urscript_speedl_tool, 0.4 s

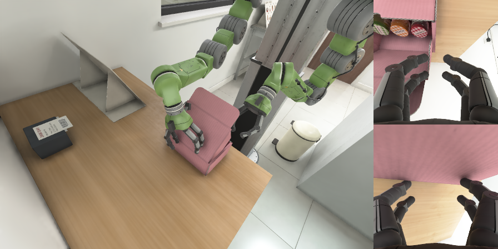R 57 517 392, 34 91 -22, 83 -40 -39, 87, tips 18 -51 147, 18 52 146, -18 51 147, -18 -51 147. L 243 448 422, -51 67 -54, 74 3 -67, 25, tips 18 21 146, 18 -21 147, -18 -21 146, -18 21 146. Base. Camera 619, 8 72 69, 99 -11 0

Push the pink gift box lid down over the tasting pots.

speedl(in_tool([0.000, 0.001, 0.000, 0.00, 0.00, 0.00]), a=5) # right
rq_move(81) # right
set_thumb([0.003, 0.000, 0.000]) # right
set_index([0.000, 0.000, 0.000]) # right
set_middle([0.000, 0.000, 0.000]) # right
set_ring([0.000, 0.000, 0.000]) # right
speedl(in_tool([-0.017, -0.004, -0.152, 0.14, 0.30, 1.05]), a=5) # left
rq_move(203) # left
set_thumb([0.000, 0.000, 0.000]) # left
set_index([0.000, 0.000, 0.000]) # left
set_middle([0.000, 0.000, 0.000]) # left
set_ring([0.000, 0.000, 0.000]) # left
set_base([0.000, 0.000, 0.000])
